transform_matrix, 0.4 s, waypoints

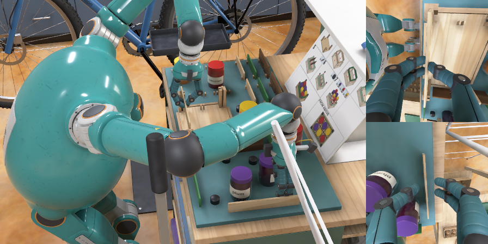R 512 -358 972, 0 -9 -100, -1 -100 9, 27, tips 0 -23 145, 12 21 146, -12 21 146. L 315 14 999, -12 0 -99, 99 0 -12, 0, tips 0 8 144, 12 -8 146, -12 -7 146. Base. Camera 177 -1278 1935, 8 78 -62, 99 -13 -4
right matrix: 1.000 -0.013 -0.002 0.512 -0.013 -0.995 -0.094 -0.358 -0.001 0.094 -0.996 0.972; gripper: 0.027; thumb: 0.000 -0.023 0.145; index: 0.012 0.021 0.146; middle: -0.012 0.021 0.146
left matrix: -0.002 0.993 -0.117 0.315 1.000 0.002 0.000 0.014 0.000 -0.117 -0.993 0.999; gripper: 0.000; thumb: 0.000 0.008 0.144; index: 0.012 -0.008 0.146; middle: -0.012 -0.007 0.146
base: 0.000 0.000 0.000

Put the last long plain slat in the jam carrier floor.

right matrix: 1.000 -0.013 -0.002 0.512 -0.013 -0.995 -0.094 -0.357 -0.001 0.094 -0.996 0.959; gripper: 0.019; thumb: 0.000 -0.019 0.145; index: 0.012 0.018 0.146; middle: -0.012 0.018 0.146
left matrix: -0.002 0.993 -0.116 0.315 1.000 0.002 -0.001 0.014 -0.001 -0.116 -0.993 0.988; thumb: 0.000 -0.018 0.128; index: 0.012 0.012 0.135; middle: -0.012 0.012 0.135
